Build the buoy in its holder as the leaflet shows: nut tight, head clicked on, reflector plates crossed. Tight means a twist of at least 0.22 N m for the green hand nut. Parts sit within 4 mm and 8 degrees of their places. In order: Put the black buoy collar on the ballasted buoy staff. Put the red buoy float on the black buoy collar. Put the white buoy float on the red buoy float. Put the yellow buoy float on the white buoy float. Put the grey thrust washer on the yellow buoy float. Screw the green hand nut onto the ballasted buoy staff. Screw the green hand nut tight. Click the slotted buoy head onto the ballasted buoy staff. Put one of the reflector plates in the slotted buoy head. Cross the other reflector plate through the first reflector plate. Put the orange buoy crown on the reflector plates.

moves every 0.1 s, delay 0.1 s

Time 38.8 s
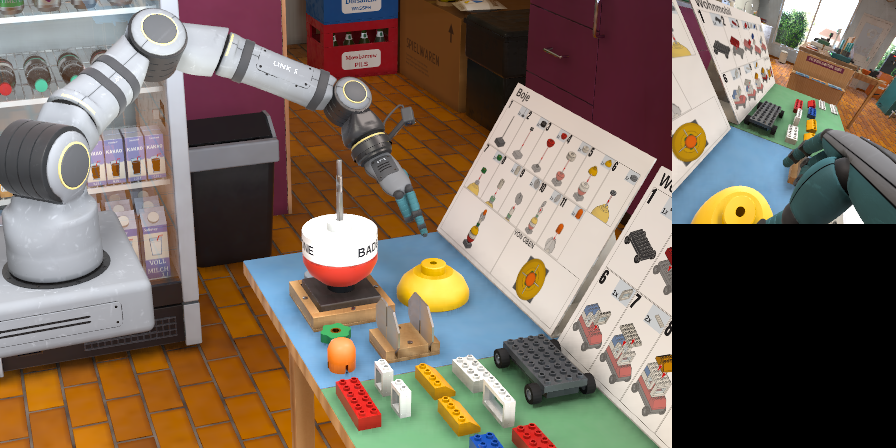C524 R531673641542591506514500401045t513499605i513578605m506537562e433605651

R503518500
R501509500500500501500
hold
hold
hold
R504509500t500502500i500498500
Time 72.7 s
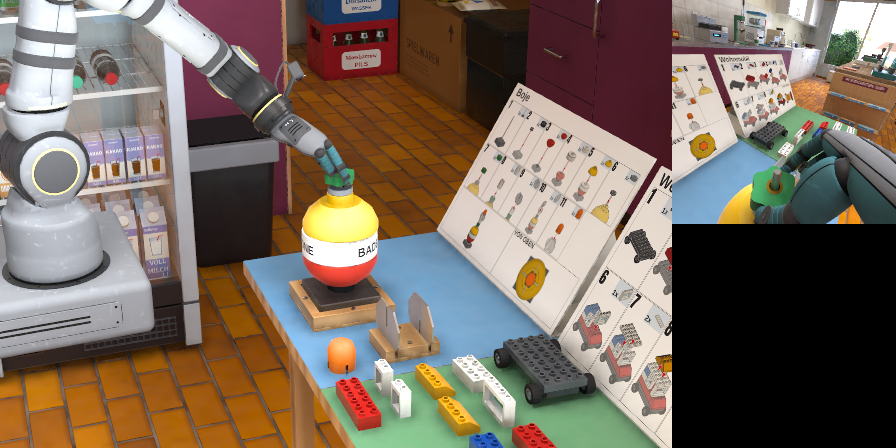C524 R500648633549583527548500412023t513515604i512563605m506538553e410565607

R501499501495500509500t500499500i500501500
R501499501494499510500t500498500
R502499501494494510500t500498500i500501500
R502500500493488510500t500498500i500502500
R502500500493483510500t500495500i500505500m500500501
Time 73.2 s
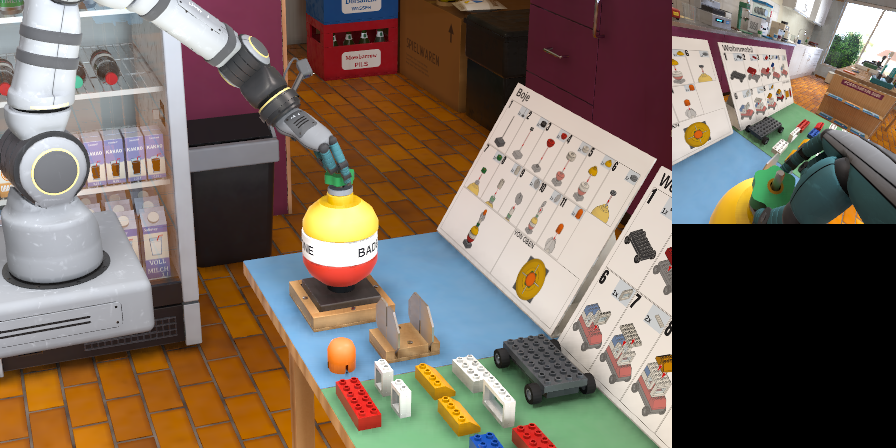C524 R500648634537590522552499415026t512512605i512566606m506538553e412565608

R503500500493480510500t500490500i500512499m500499505
R503499499493480510500t500485500i500515500m500500505
R504499499492480509500t500483499i500514500m500500505
R505499498492480508500t501485498i501513498m500500505
R507500497491479508500
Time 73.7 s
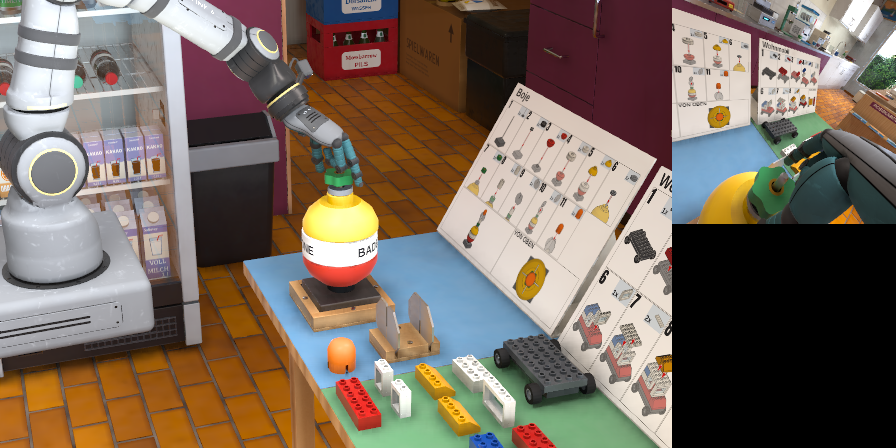C524 R500648633519596519573499432055t512494604i512585605m506537559e411565606

R508500497491479508500t500496499
R509500498490479507500i500503499m500500502
R509500499490480506500
R509500500489480506500
R508501500489480505500
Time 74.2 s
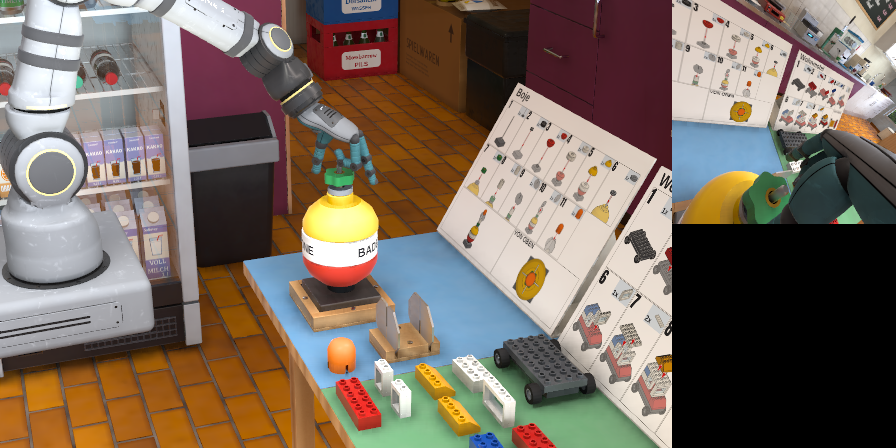C524 R503647632506599511588500452060t512490603i513588604m506537562e413565606

R509501502489481504500
R514502508492486503500
R520502513e522506505
R526502513
R529501508500499500500
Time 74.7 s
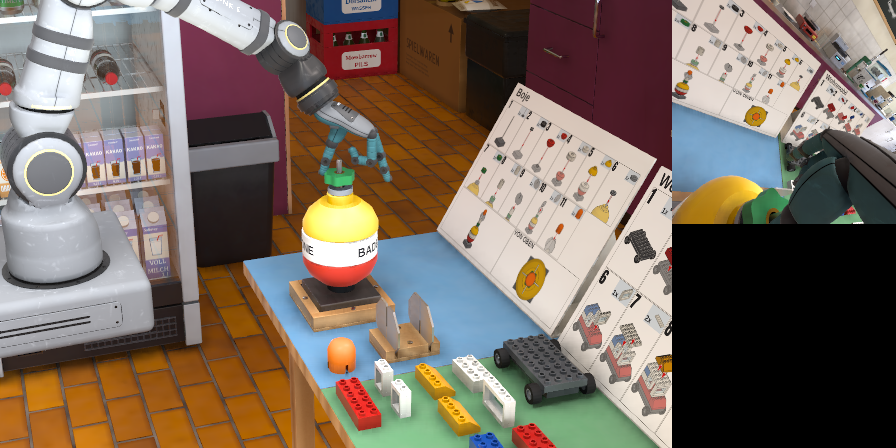C524 R509648635500600500596500471063t512487602i513588604m506537563e420567608

R529501498
R526501488t500504502
R519501479t499505502
R511501473t497506502
R500501471t494505501
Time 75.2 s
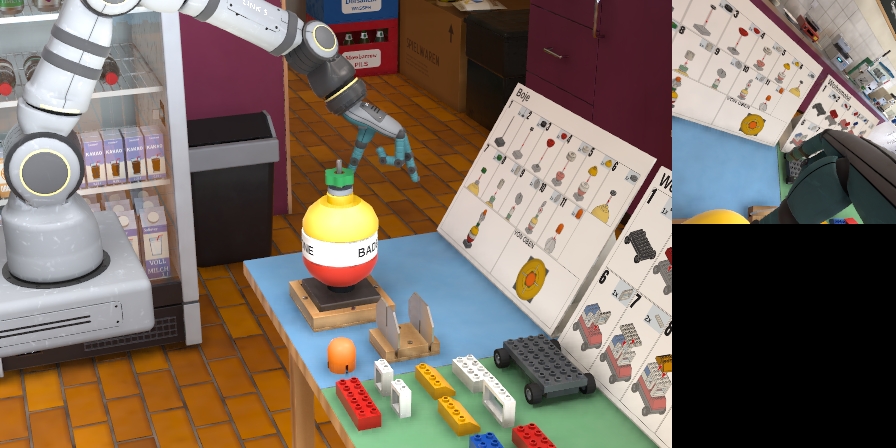C524 R518648632500600500596500471059t520490604i513588604m506537563e426569608

R490501472t491502500
R480501479t491498499
R474501488t493495498
R472501500t495493498
R474501510t498492497
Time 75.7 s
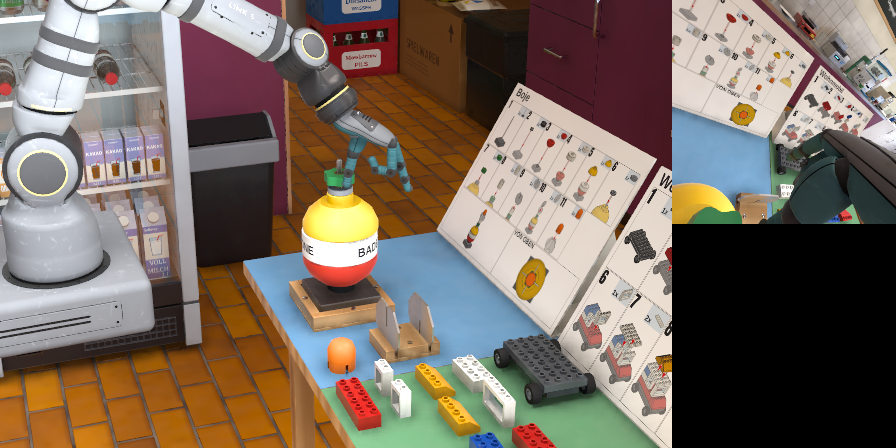C524 R511648624500600500596500471056t508494604i513588604m506537563e419567606

R481501520t502494498
R489501525t504498500
R501501528t506499501
R511501527t507500501
R521501520t508502501
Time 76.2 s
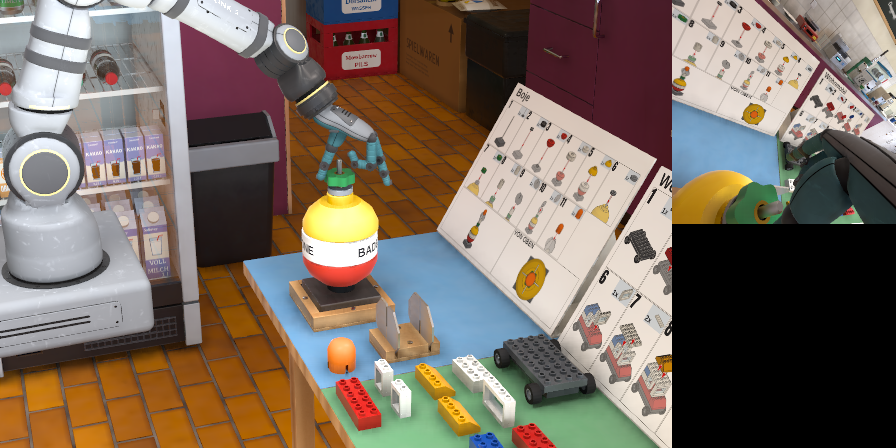C524 R507648633500600500596500472064t509486601i513588604m506537563e418566607

R527501511t507504502
R528501499t505506502
R526501488t502507502
R519501479t500507502
R511501474t498506502
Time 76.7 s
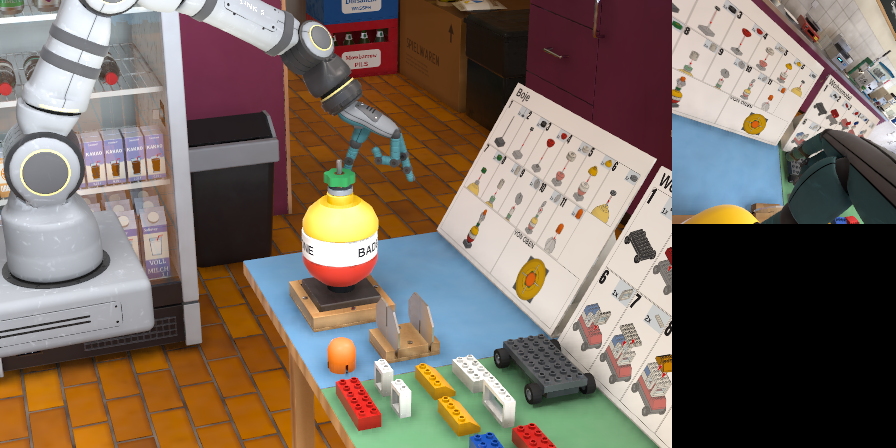C524 R517648634500600500596500471060t519490603i513588604m506537563e426569609

R500501472t496504501
R490501473t493501500
R480501479t492498499
R474501488t493495498
R472501500t494493497
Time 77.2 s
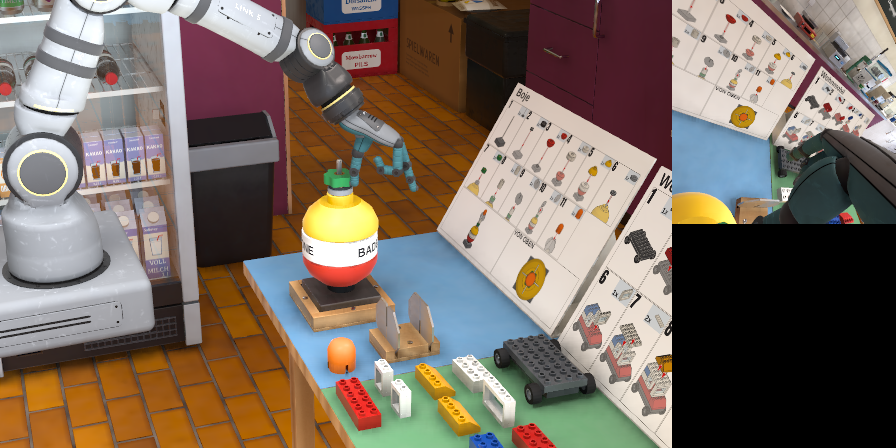C524 R514649624500600500596500471052t513498605i513588604m506537563e421567606

R474500511t497492497
R481500521
R489500527t502495499
R500501529t504498500
R510501528t507501501
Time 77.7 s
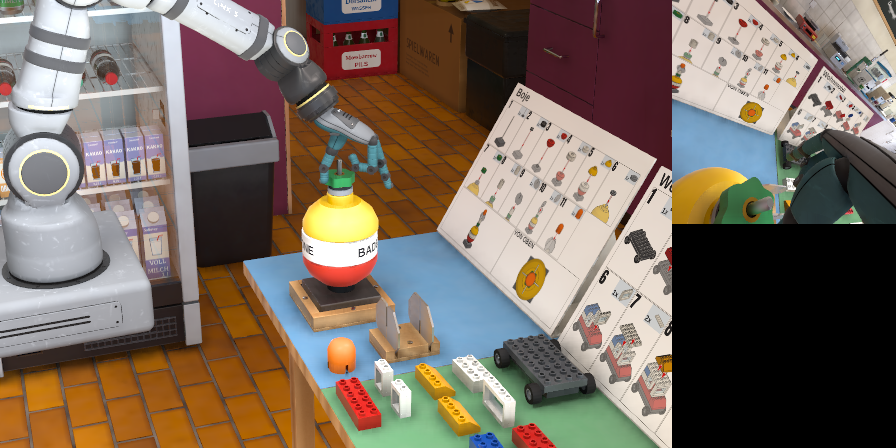C524 R507649631500600500596500472060t507489601i513588604m506537563e417566606

R520501521t508504502
R527501511t508506502
R529501499t505507502
R527500488t501505501
R520500480
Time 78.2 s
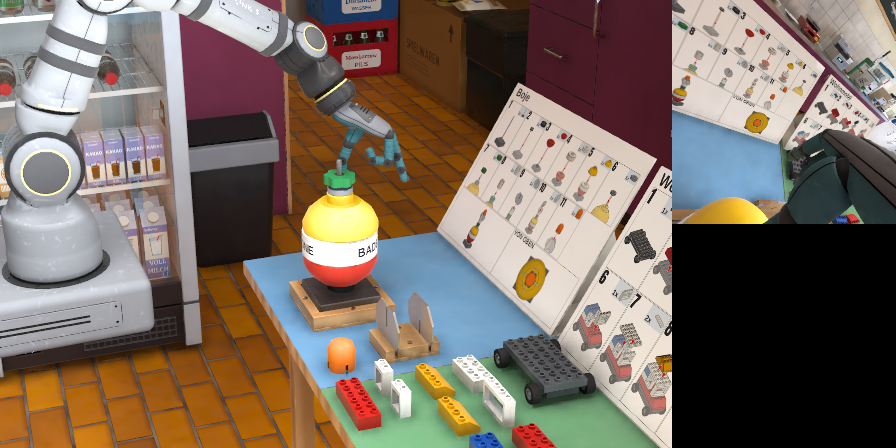C524 R515649635500600500596500471058t518492603i513588604m506537563e425569609

R512500474t497503501
R500501473t495502500
R491501473t493501500
R481501479t493499500
R475501488t494498499
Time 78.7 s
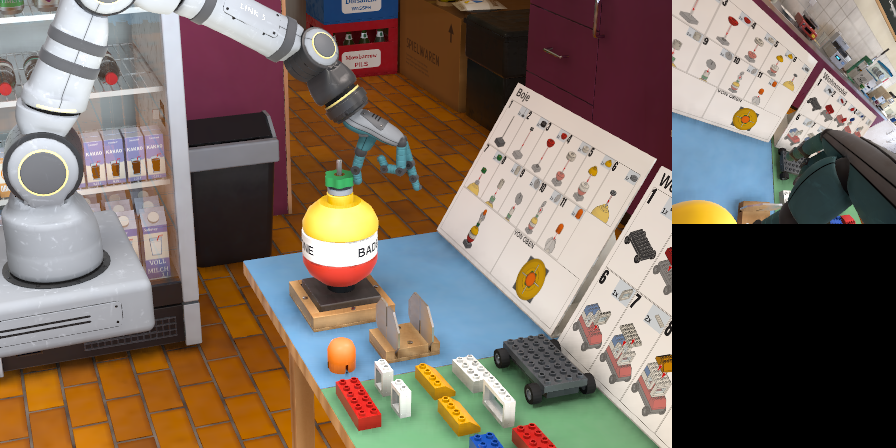C524 R516649625500600500596500471052t515498604i513588604m506537563e423568606

R472501500
R474501511
R480500521
R487500526t502496500
R493500522t505497500
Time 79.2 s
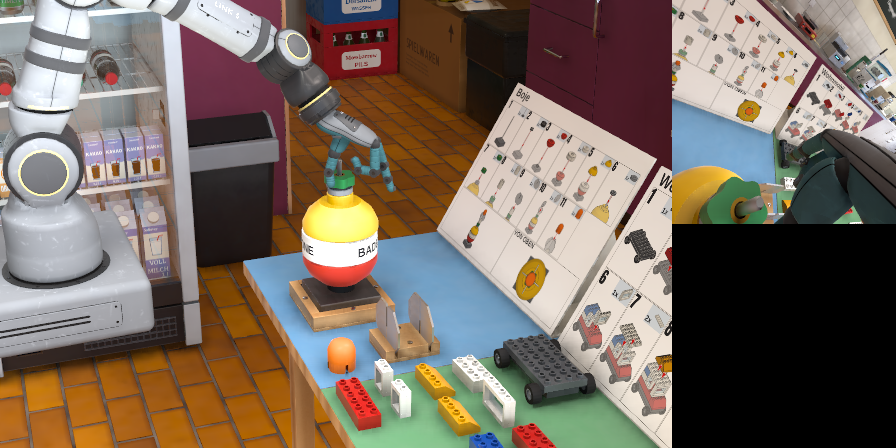C524 R507649628500600500596500472054t506496603i513588604m506537563e417566606

Rt508499501
R500500507t509501501
Rt509501501
hold
Rt506502501
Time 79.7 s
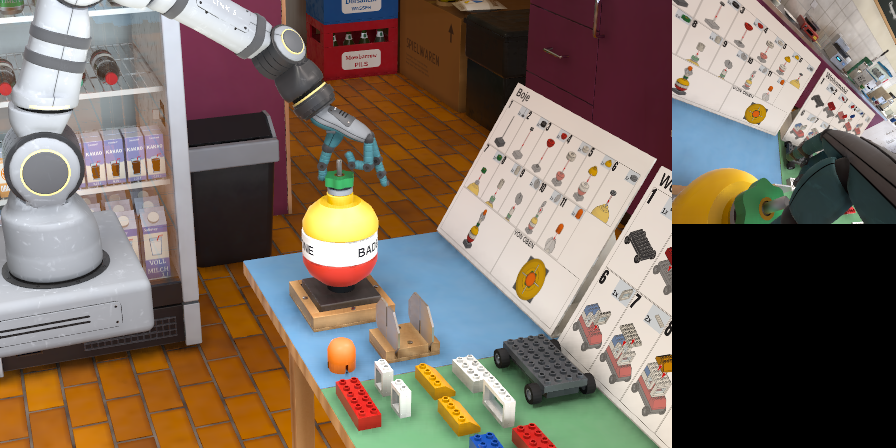C524 R505649632500600500596500472058t514492603i513588604m506537563e417566607

R503501502t504502500
R509501508
R516501514t502502500
R524501513
R529501507t500502500
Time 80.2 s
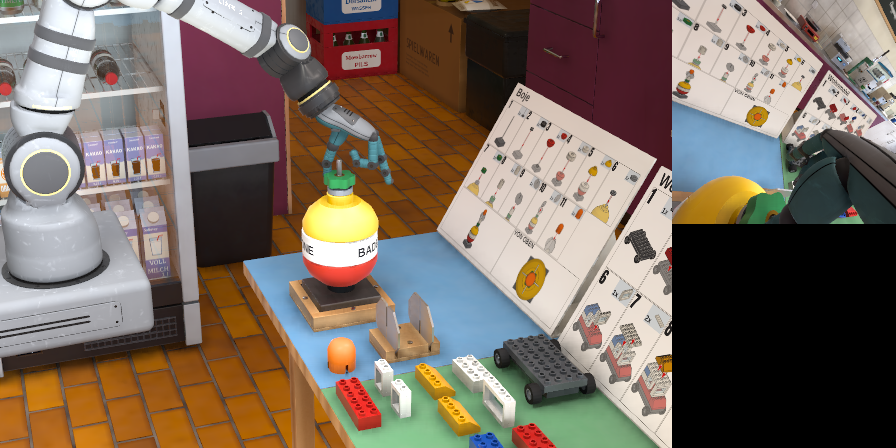C524 R509649635500600500596500472058t518492603i513588604m506537563e421567608

R529501497t498502500
R526501490t497502500
R518501490t496502500
Rt495501500
Rt496498501
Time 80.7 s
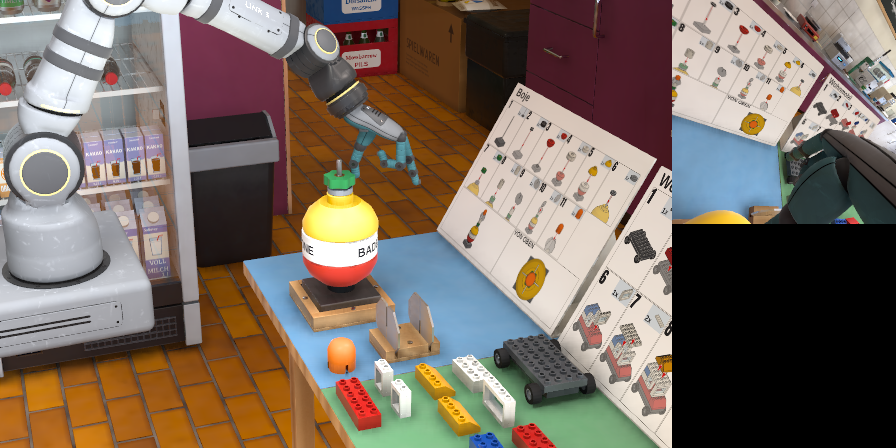C524 R518649633500600500596500471056t515494603i513588604m506537563e427570609

R501500499t498496501
hold
Rt500498500
R500500498
R501500496t499498499
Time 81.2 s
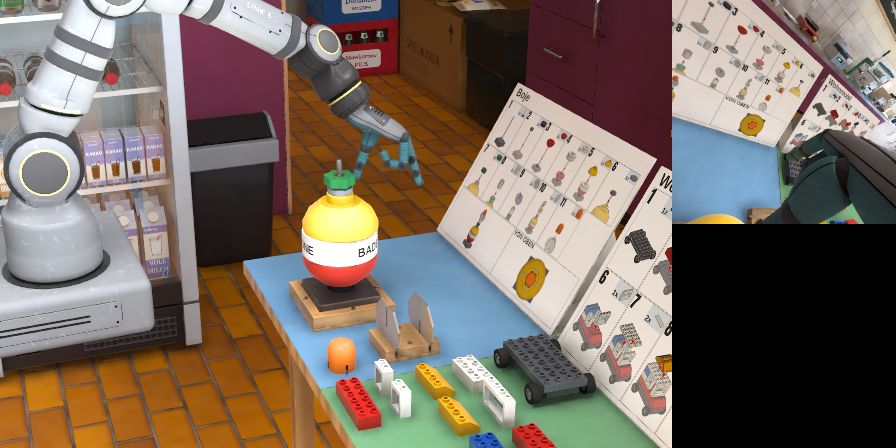C524 R518649633500600500596500471059t514491604i513588604m506537563e427570609

R502501494
R502501492t498498499
R502501492t498497499
R500500492
R500500492t497497499
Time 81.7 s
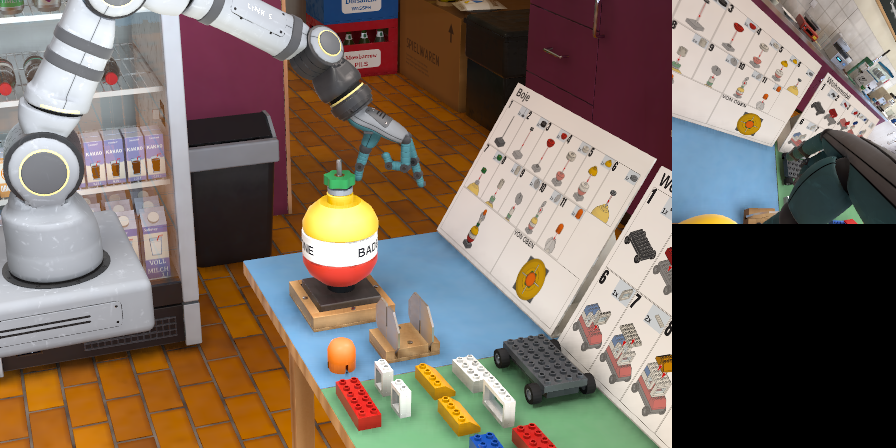C524 R519649631500600500596500471059t515490603i513588604m506537563e427570608

R499500491t496497499
R498501491t495497499
R497501491t495497498
R497501492t495496498
R497501492
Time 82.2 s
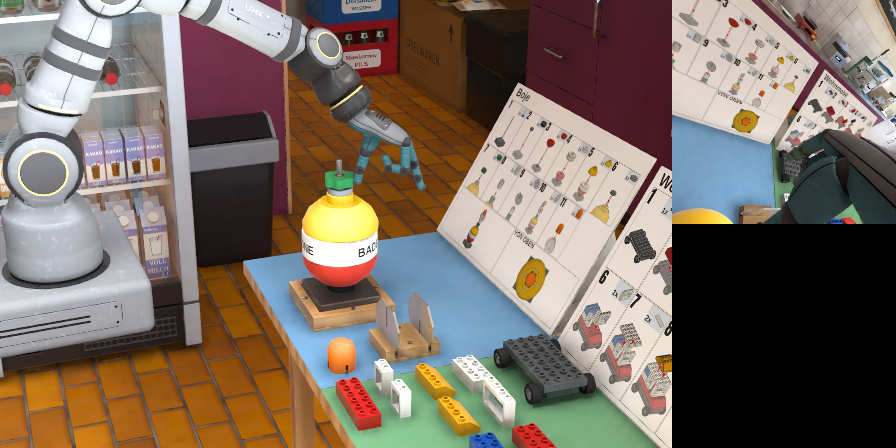C524 R519649628500600500596500471059t512491603i513588604m506537563e426569607

R496500493t497496498
R495500494
R494500494t499496498
R494501495t499497499
R493501495t500497499
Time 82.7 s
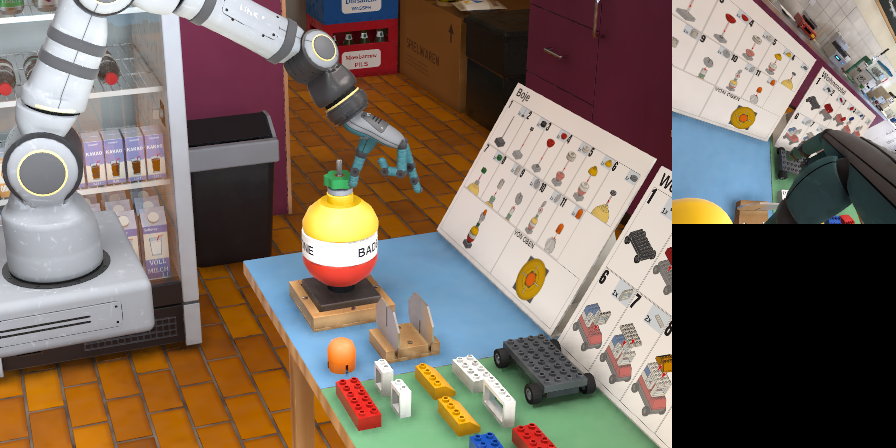C524 R517649625500600500596500471059t510491603i513588604m506537563e424568606

R493500496t502498499
R493500496t501498499
R493500497t502497499
R493501497t503497499
R492500498t499497499
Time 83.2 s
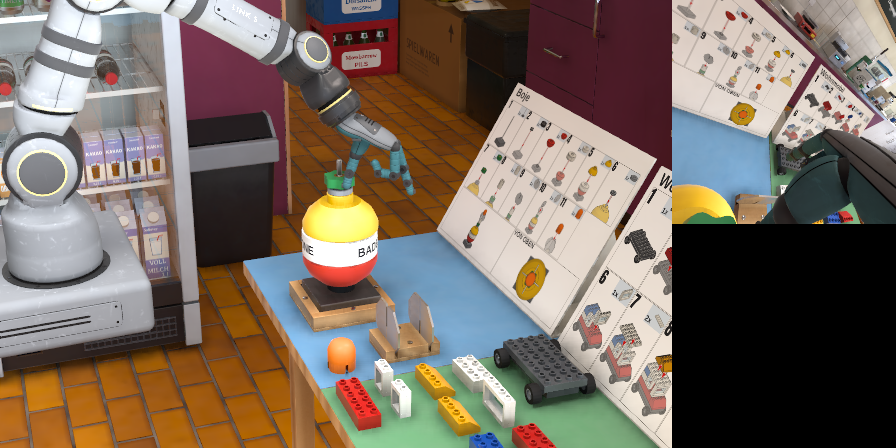C524 R514649624500600500596500472058t512491603i513588604m506537563e422567606

R492500500t502497499
R492500501t497498498
R492501501
R492501502t502498499
R493501502t502499502
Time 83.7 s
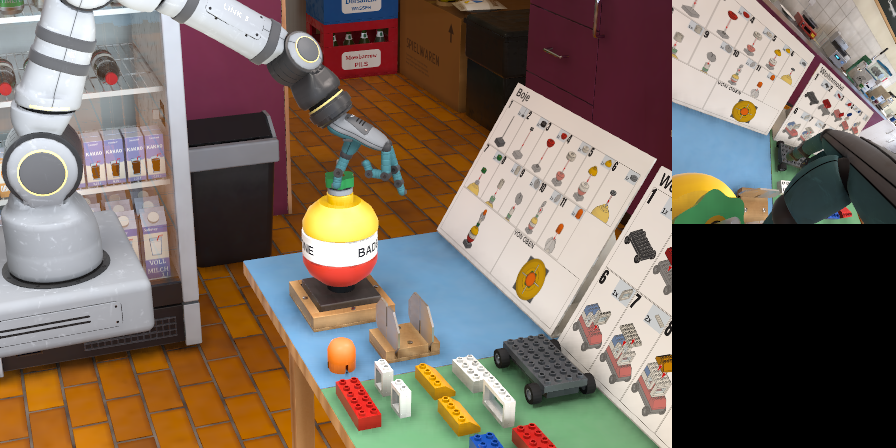C524 R511649624500600500596500472060t510489601i513588604m506537563e419566605

R493501503t503500503
R493500503
R494500504
R494500505
R495501505
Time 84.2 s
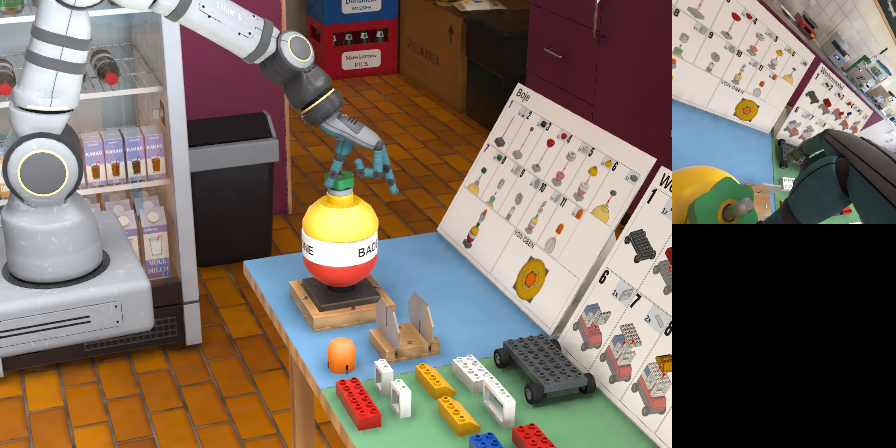C524 R508649625500600500596500472060t513489603i513588604m506537563e417566605

R495501506
R496501506
R496500507
R497500508
R497500508t503499500
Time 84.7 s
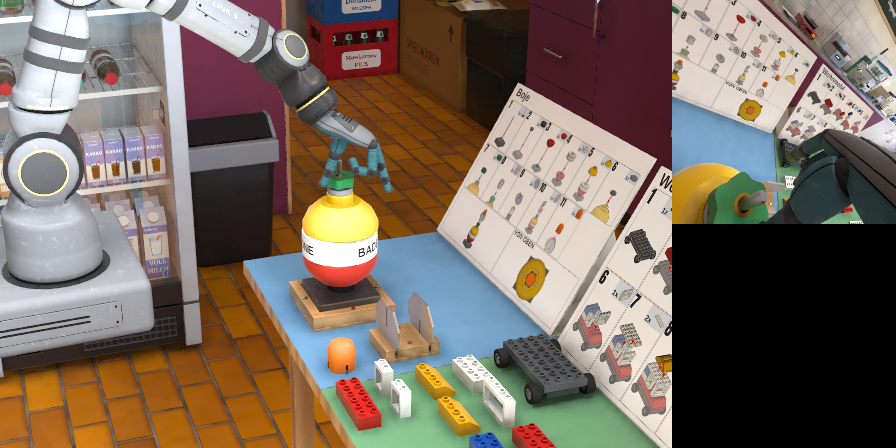C524 R506649627500600500596500472060t510490603i513588604m506537563e416566606

R498501508t504499500
R499501508
R500501508t505500500
R501501508
R501501508
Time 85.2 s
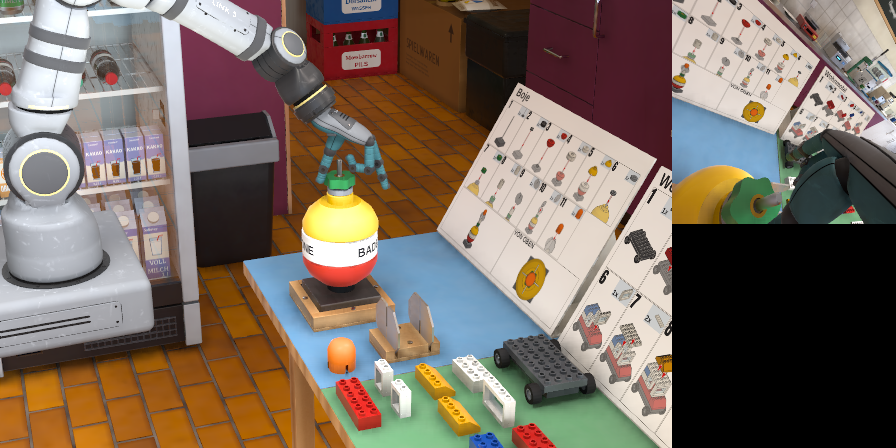C524 R506649630500600500596500472061t512488603i513588604m506537563e417566606

R502501508t504501501
R503500508
R504500507t503503501
R504501507
R505501507
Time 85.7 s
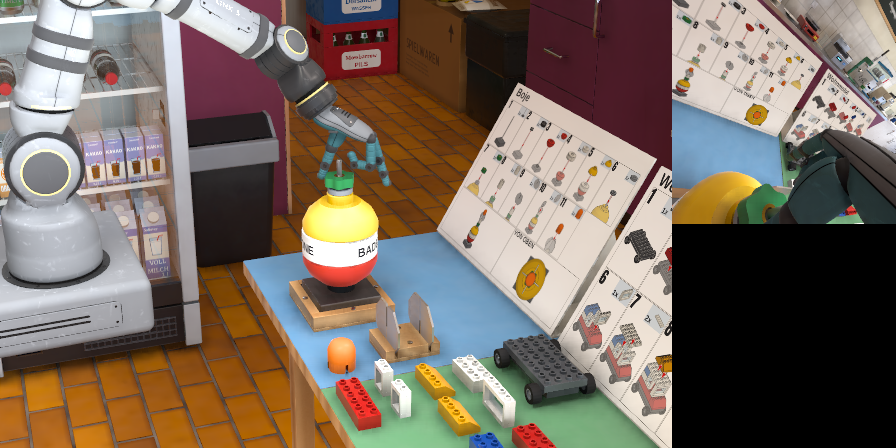C524 R507649633500600500596500472062t514488603i513588604m506537563e418566607

R505501506t501504502
R506501506
R506500505
R507501505t500504502
R507501504
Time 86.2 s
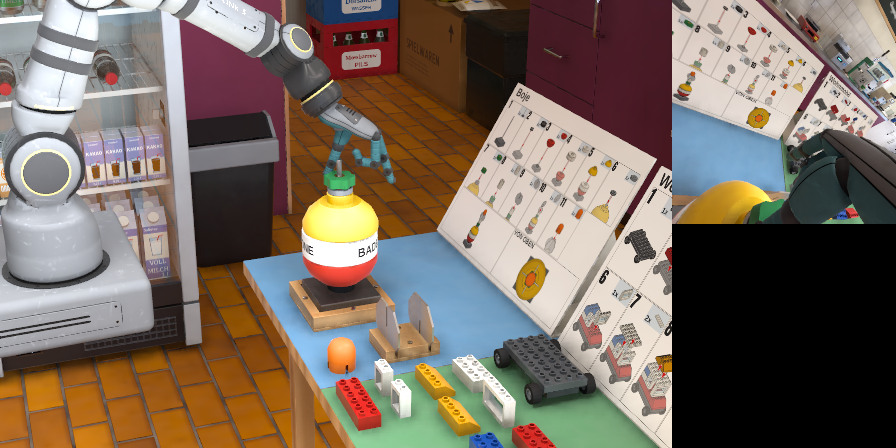C524 R509649636500600500596500472061t515489603i513588604m506537563e420567608

R508501503t499504501
R508501502
R508501501
R509501500
R509501499t499504501
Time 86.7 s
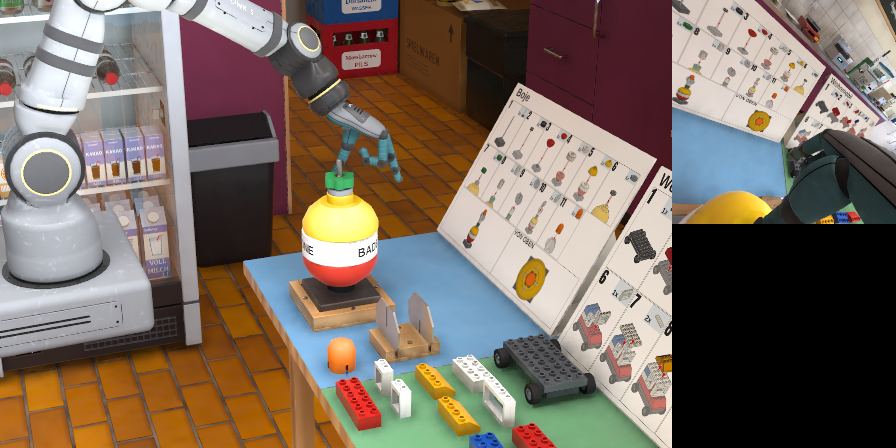C524 R511649637500600500596500471060t514490603i513588604m506537563e423568609

R509501499t498504501
R508501498
R508501498
R508500497t498503500
R508500496t498502500
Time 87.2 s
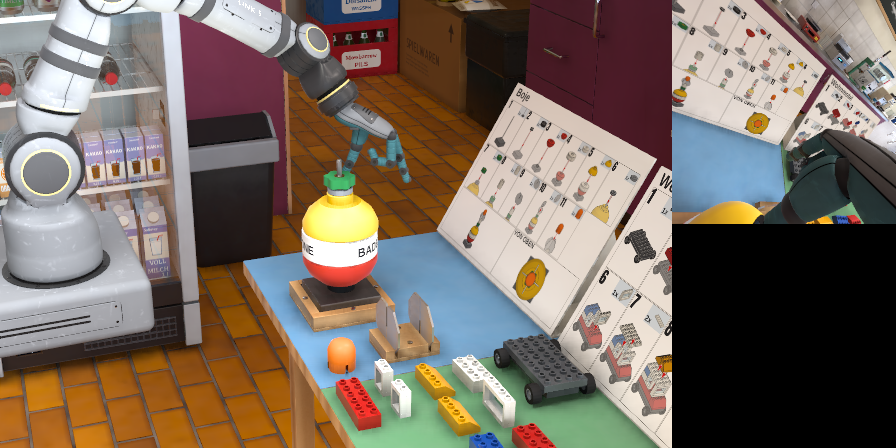C524 R514649637500600500596500471058t514491603i513588604m506537563e425569609

R507501495t498500499
R507501494t497499499
R506501494t497497498
R506500494t497496498
R505500493
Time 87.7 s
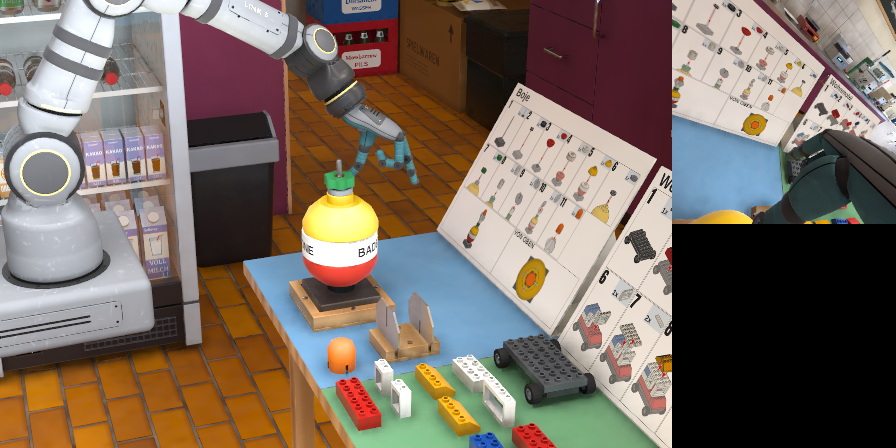C524 R517649635500600500596500471060t514489602i513588604m506537563e426570609

R504500493t495498499e502501494
R503500492
R503500491t493499499
R502500491
R500501501t491499498
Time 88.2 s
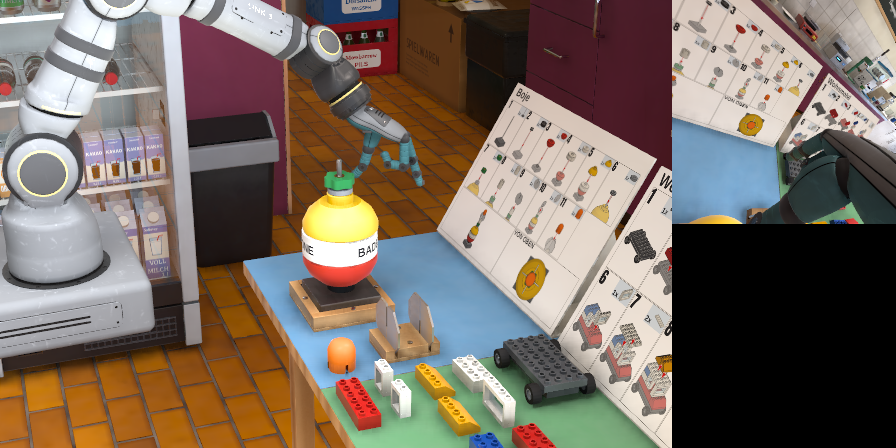C524 R519649632500600500596500471061t516488602i513588604m506537563e428570608

R499501503
Rt490498498
hold
hold
hold
R503500504t495496498
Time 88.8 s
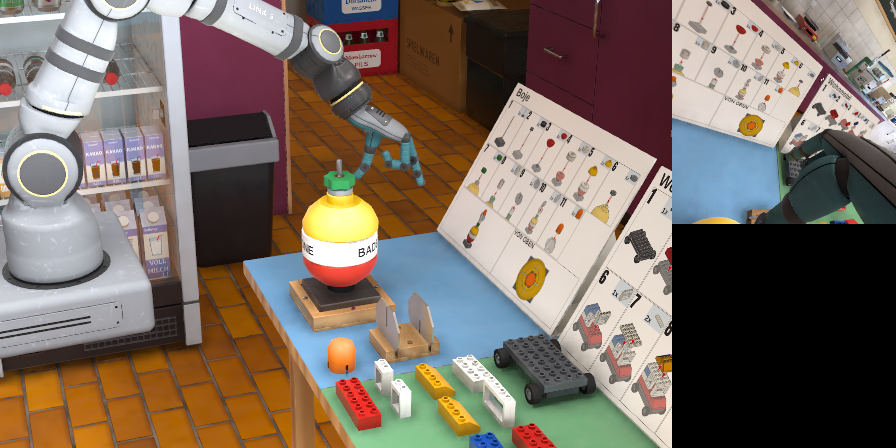C524 R519649633500600500596500471059t512491602i513588604m506537563e428570608

R504500509500498500500
R495500517
R482500522t499498499
R468500516t504501502
R460500505t505501503
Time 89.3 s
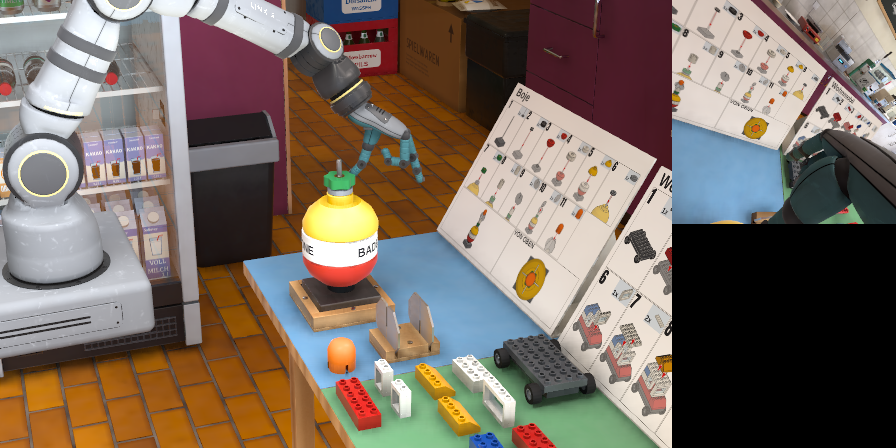C524 R517649638500600500596500472062t508488601i513588604m506537563e426570609

R460500488
R466500478
R477501479t501500500
R488501486
hold
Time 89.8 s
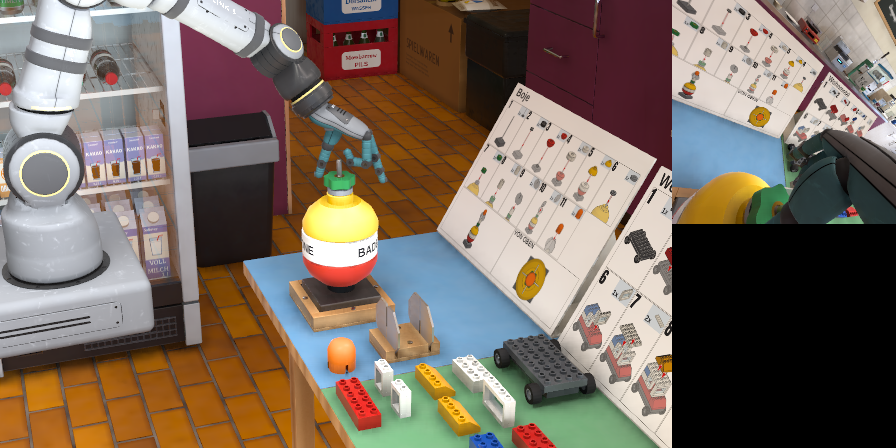C524 R504649634501600500596499473060t512489603i513588604m506537563e415566606

hold
hold
hold
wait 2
R500501500503490501500t500506502i500498501
R499501500506481502500t500512501i500493501
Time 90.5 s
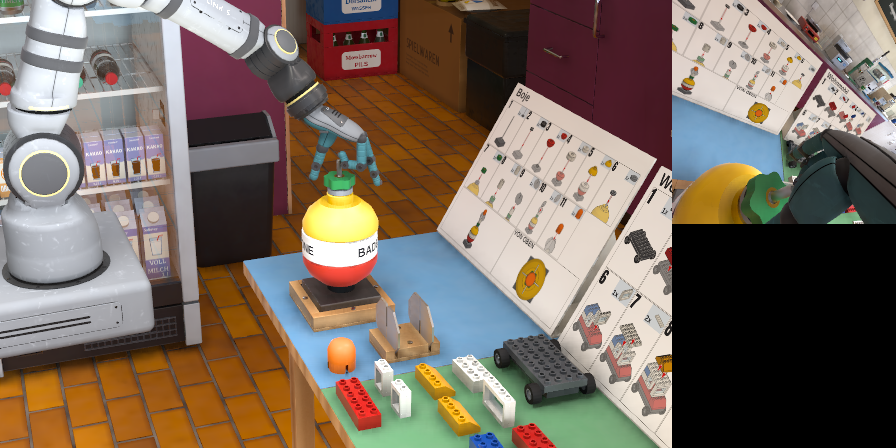C524 R503649633500600500596500473060t512489603i513588604m506537563e415566606

R498500500508473502500t500515501i500488501
R498500499509470502500i500488500
R498500499509469501500t500501500i500496500m500500499
R499500499509469501500t500501500i500499500m499500500
R500499499510469500500t500501500i500498500
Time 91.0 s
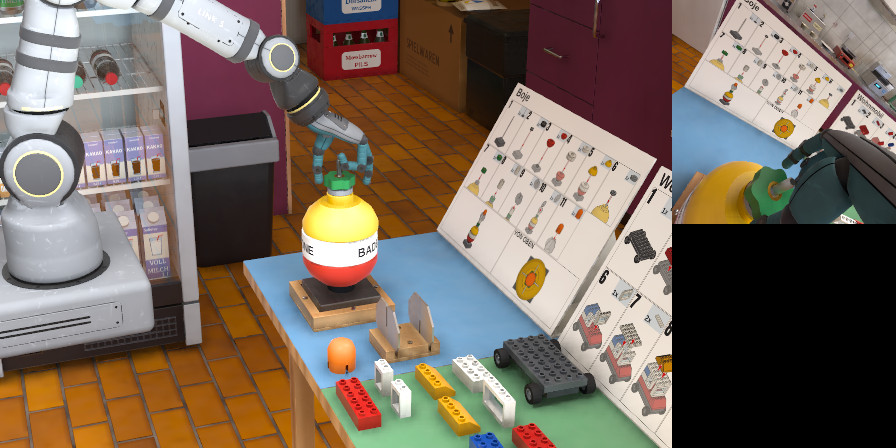C524 R501649633494599510599505509041t513503605i513576605m506537562e412565603

R500499500510468500500
R500499501511468500500i500498500
R500499502511468500500
R500499501508476500500m501500500
R501499501
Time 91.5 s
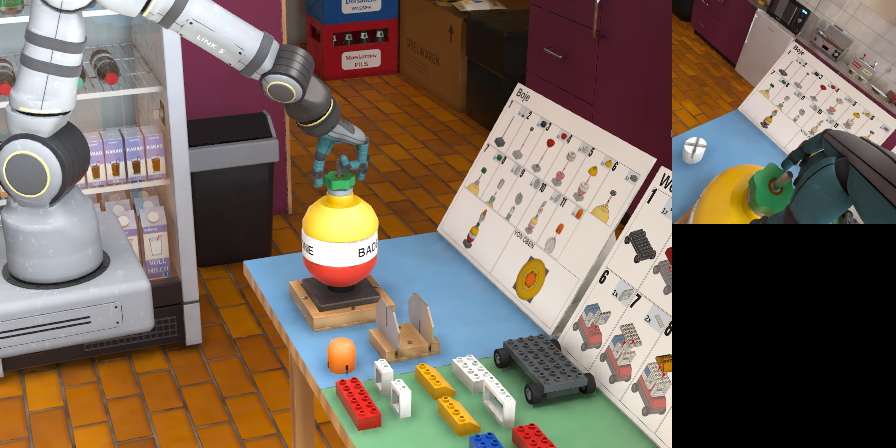C524 R501649634487597519587502549038t513504605i513574605m505537563e418566599

R500500500502494500500
hold
R500501500
hold
Rt500504500i500495500
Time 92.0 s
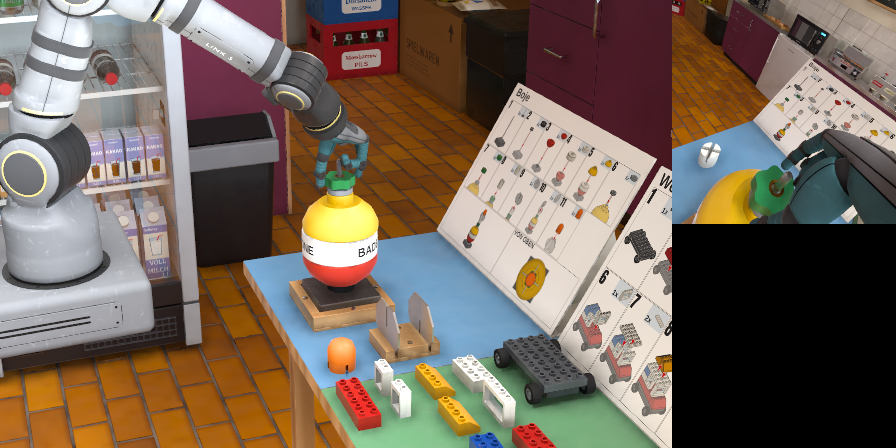C524 R501649634486597521582500557037t513505605i513574605m506537563e420567598

hold
Rt500504500i500495500
Rt500503500i500495500
Rt500503500i500495500
Rt500504500i500495500
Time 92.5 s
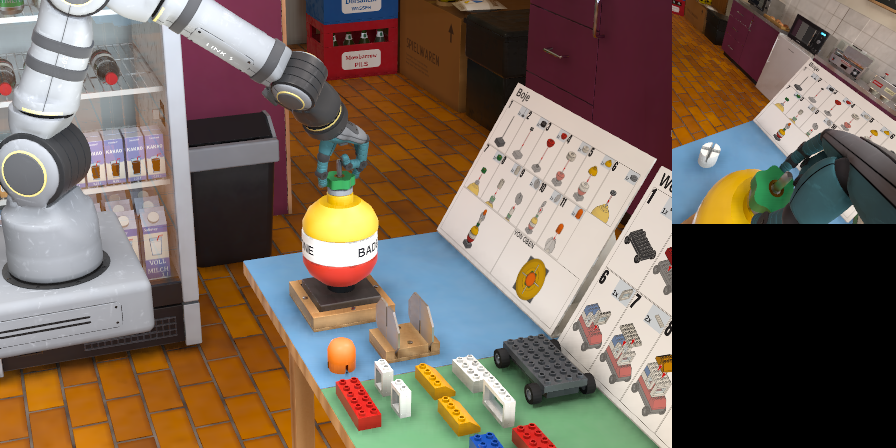C524 R501649634486597521582500557029t513510605i513566605m506537563e420567598

Rt500504500i500495500
Rt500504500i500495500
Rt500504500i500501500
Ri500496499
Rt501514498i502485497m500500498
Rt502523494i503475493m500500497
Rt502527492i503473491
Rt502527492i503472491m500500497
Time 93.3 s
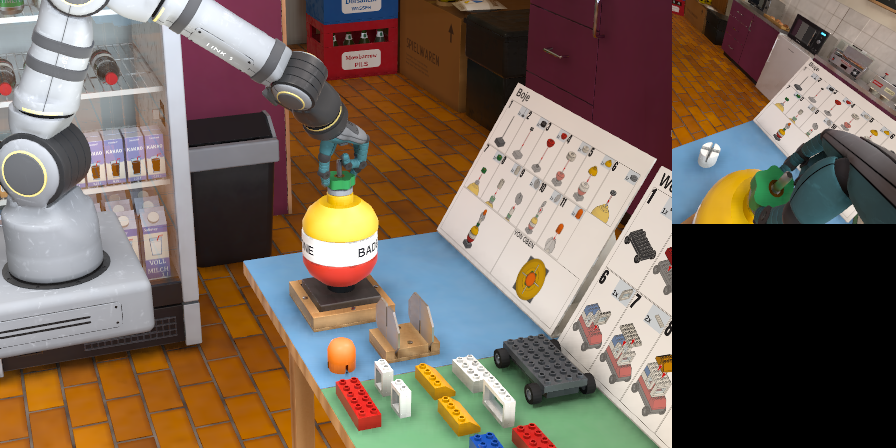C524 R501649634485597521582500557022t513515604i513562605m506537560e420567598

Rm500500497
hold
Rt502527492m500500497
hold
R500500499500501500500
R500501499500507500500m500500498
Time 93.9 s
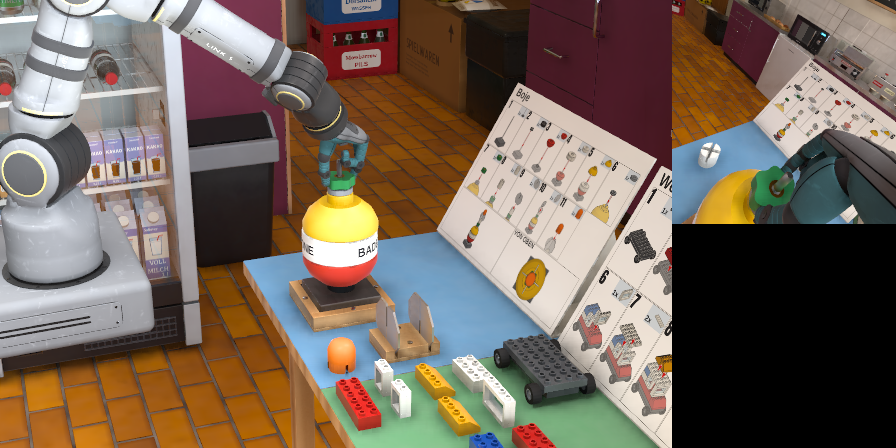C524 R501649634486597521582500557022t513515604i512562605m506537556e420567598

R500501499500514500500
R500501499500520500500
R499500499500523500500t501527492m500501498
R499500499500523500500
R499501499500524501500
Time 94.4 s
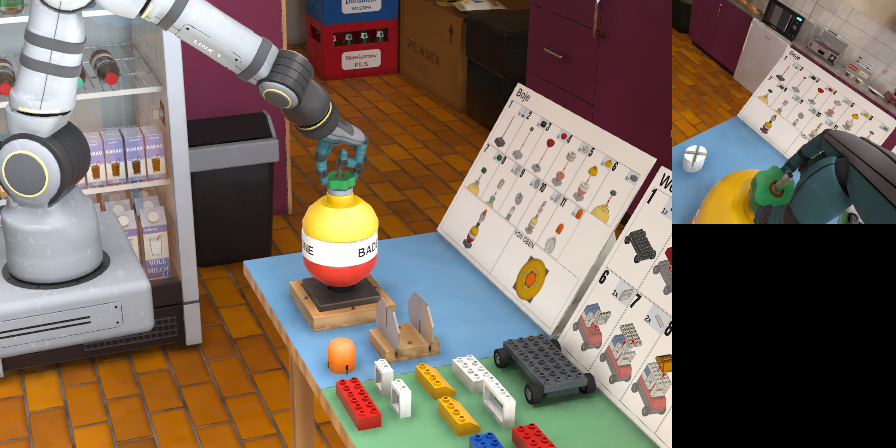C524 R501649634491597524594500535022t512515604i512562605m506538553e414565600

R499501499500524501500
R499501499500524500500
R499501499500524500500
R499501499500524500500
R499501499500524500500
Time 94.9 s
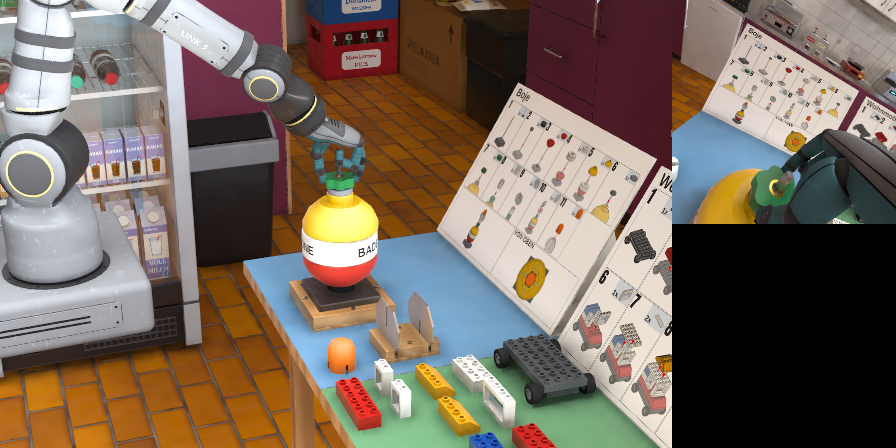C524 R501649634499597525600501503022t512515604i512562605m506538553e410564602

R499501499500523500500
R499501499500524500500
R499501499500524500500
R499501499500524500500
R499501499500525500500
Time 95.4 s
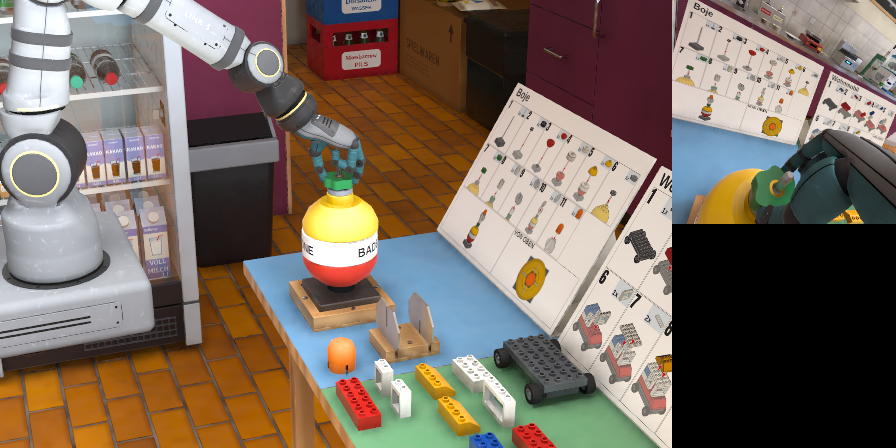C524 R501649634507597525596501472022t512515604i512562605m506538553e408564603

R499501499499525500500
R499501499499525500500
R499500499499524500500
R499500499500524500500
R499500499500525500500
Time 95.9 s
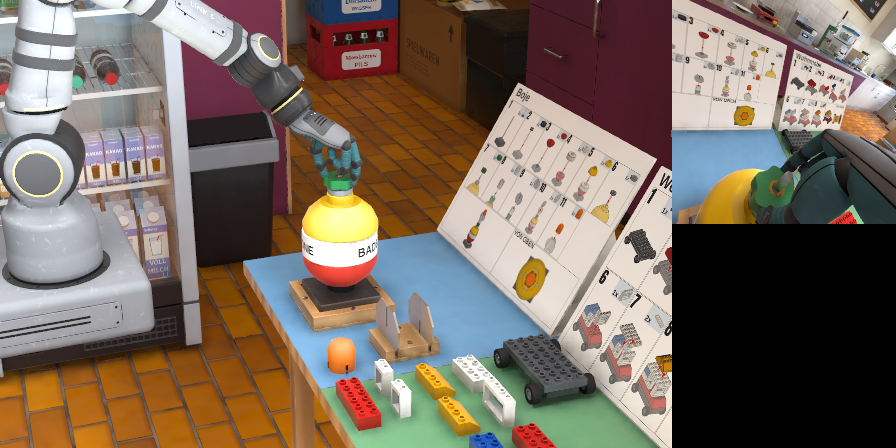C524 R501649634515597521582500442022t511515604i512562605m506538553e411565605

R499501499500525500500
R499501500500525500500
R499501500500524500500
R498501500500524501500
R498501500500524501500
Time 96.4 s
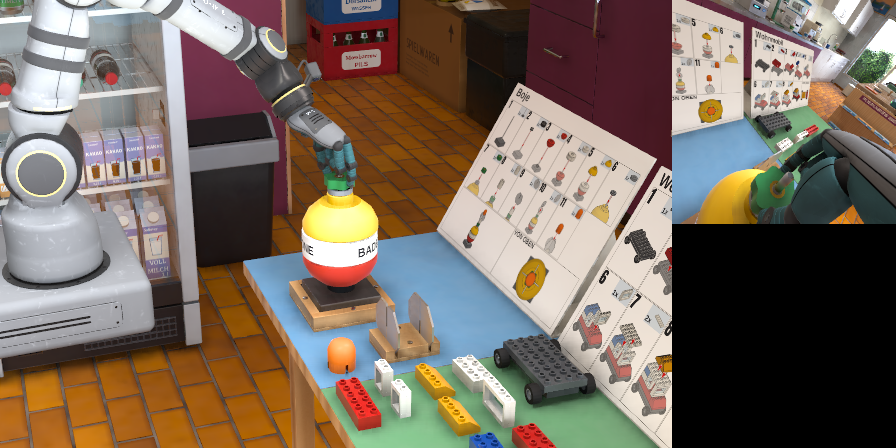C524 R501649634521597516559500419022t509515604i513562605m506538553e417566607

R498501500500524501500
R498501500499524500500t507527493
R498501500499520500500
R499501500500516500500
R499500500500512501500
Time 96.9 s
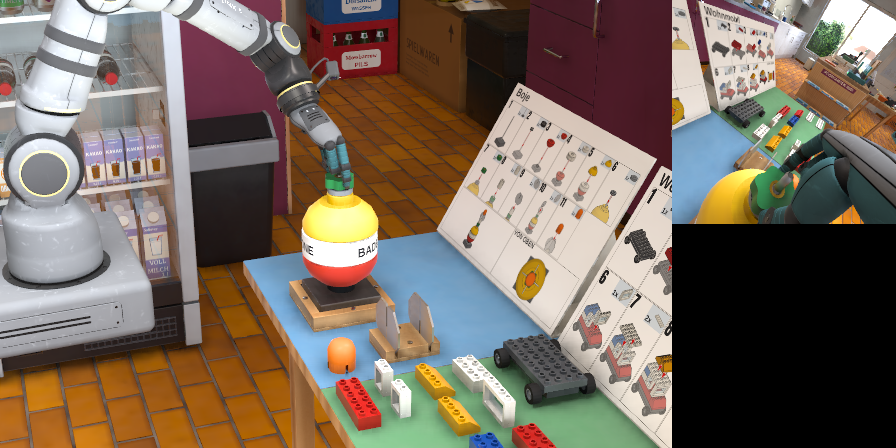C524 R500649634524597509533500406022t509515604i513562605m506538553e423569610

R499501500500510501500
R499501500500509501500
R498501500500508500500t509527492
R498501500500508500500
R498501500500508500500
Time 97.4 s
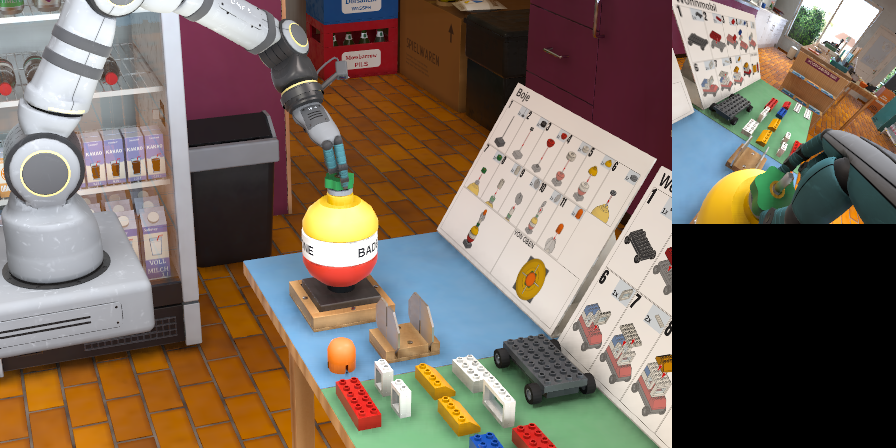C524 R500649634525597506522500402022t509515604i514562606m506538553e426570611

R500500500500500500500
Rt510527492
hold
hold
hold
